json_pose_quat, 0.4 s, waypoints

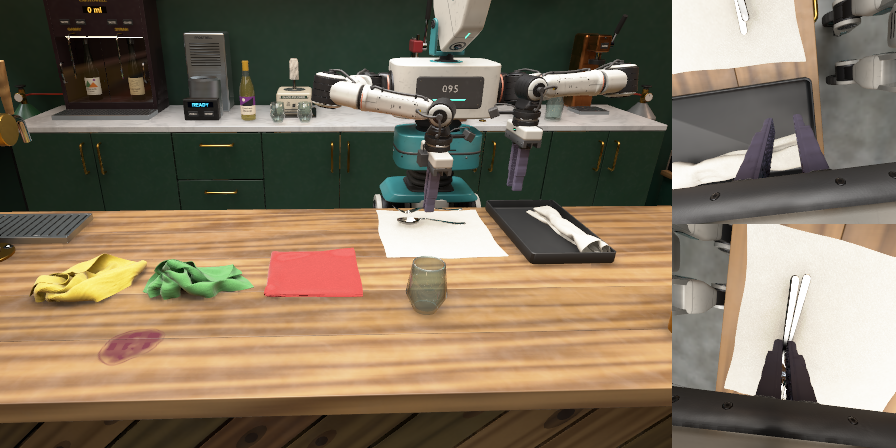R 426 -104 971, -12 -2 -99, 99 7 -12, 6. L 385 140 1017, 0 -1 -100, -100 0 0, 28. Base. Camera 1650 -411 1463, -91 4 -40, 4 100 1
{"right": {"position": [0.426, -0.104, 0.971], "rotation": [0.036, -0.679, -0.732, 0.046], "gripper": 0.006}, "left": {"position": [0.385, 0.140, 1.017], "rotation": [0.003, 0.706, -0.708, 0.002], "gripper": 0.028}, "base": [0.000, 0.000, 0.000]}

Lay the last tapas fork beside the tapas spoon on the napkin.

{"right": {"position": [0.426, -0.101, 0.968], "rotation": [0.036, -0.680, -0.731, 0.045], "gripper": 0.000}, "left": {"position": [0.384, 0.141, 1.017]}}
